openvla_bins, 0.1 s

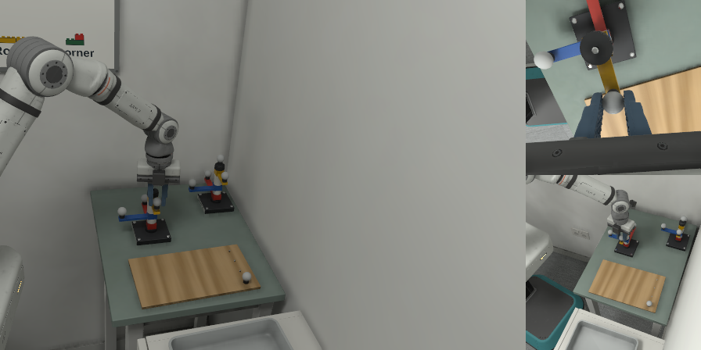R -290 71 1451, -14 86 49, 97 3 22, 23. Camera 968, 14 -86 -49

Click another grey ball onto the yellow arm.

128 129 128 128 128 128 0
